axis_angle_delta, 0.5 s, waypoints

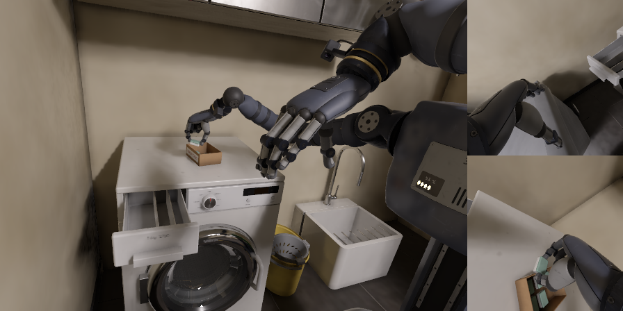R 509 -613 953, 4 -22 -97, 85 -51 15, 19, tips 15 24 124, 15 70 126, 7 45 62, -10 42 56, -22 42 51. L 481 -17 1102, 0 0 -100, -100 0 0, 96, tips 15 12 123, 21 -106 124, 4 -106 125, -13 -107 122, -28 -104 102. Camera 704 274 1230, -35 -87 -34, -94 34 9

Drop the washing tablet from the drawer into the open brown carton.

right position: -4.7 -6.3 -1.7; rotation: -0.23 -0.25 0.94 2.9; gripper: 0.4; thumb: 0.1 1.4 -0.3; index: 0.2 -1.4 -0.3; middle: 0.0 -0.1 0.1; ring: 0.0 0.0 0.0; little: 0.1 0.0 0.0
left position: 0.0 0.0 0.0; rotation: 0.50 -0.62 0.61 0.1
